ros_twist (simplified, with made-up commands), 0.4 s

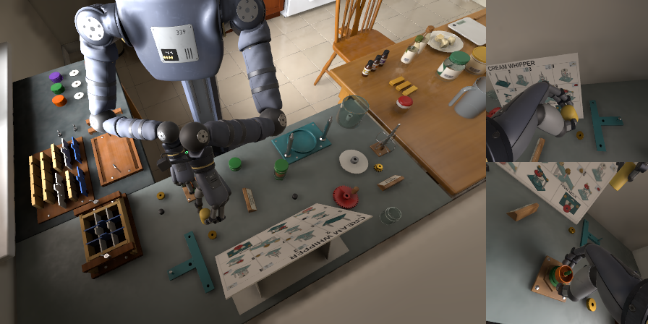R 416 -13 807, 0 -1 -100, 96 29 0, 39, tips 15 19 124, 24 73 125, 6 73 125, -10 42 56, -22 41 51. L 609 74 993, 29 -31 -91, -72 -69 0, 24, tips 16 -25 124, 24 -63 125, 6 -65 125, -10 -43 56, -22 -42 51. Base. Camera 835 191 1655, -50 -1 -86, 5 100 -4

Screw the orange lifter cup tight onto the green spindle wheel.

right_twist: {linear: {x: -0.002, y: 0.001, z: 0.001}, angular: {x: 0.00, y: 0.01, z: 1.85}}
right_gripper: {position: 0.041}
right_thumb: {thumb_x: 0.000, thumb_y: 0.000, thumb_z: 0.000}
right_index: {index_x: 0.000, index_y: 0.003, index_z: 0.001}
right_middle: {middle_x: 0.000, middle_y: 0.002, middle_z: 0.000}
right_ring: {ring_x: 0.001, ring_y: -0.005, ring_z: 0.014}
right_little: {little_x: -0.001, little_y: -0.004, little_z: 0.011}
left_twist: {linear: {x: 0.000, y: 0.000, z: 0.000}, angular: {x: 0.00, y: 0.00, z: 0.00}}
left_gripper: {position: 0.010}
left_thumb: {thumb_x: 0.000, thumb_y: 0.000, thumb_z: 0.000}
left_index: {index_x: 0.000, index_y: 0.000, index_z: 0.000}
left_middle: {middle_x: 0.000, middle_y: 0.000, middle_z: 0.000}
left_ring: {ring_x: 0.000, ring_y: 0.000, ring_z: 0.000}
left_little: {little_x: 0.000, little_y: 0.000, little_z: 0.000}
cmd_vel: {linear: {x: 0.000, y: 0.000}, angular: {z: 0.000}}
